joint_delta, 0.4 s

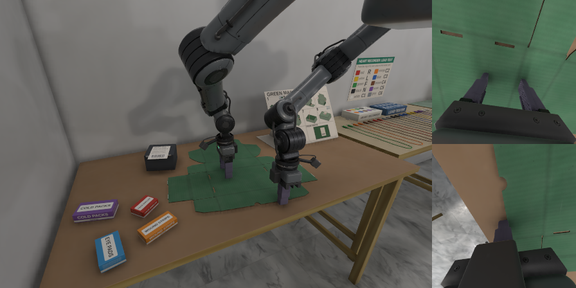R joints 40 -15 -110 62 -61 -37 100, 182 143 15, -5 2 -100, 90 -43 -5, 0. L joints 48 25 -88 66 -56 -24 6, 437 165 15, -2 -4 -100, 90 -43 0, 66. Torso joints 617. Base. Camera -110 644 461, 72 -56 -41, -62 -78 -1

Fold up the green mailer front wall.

R541524527574436495558500 L490500495492514507490501 B500500500
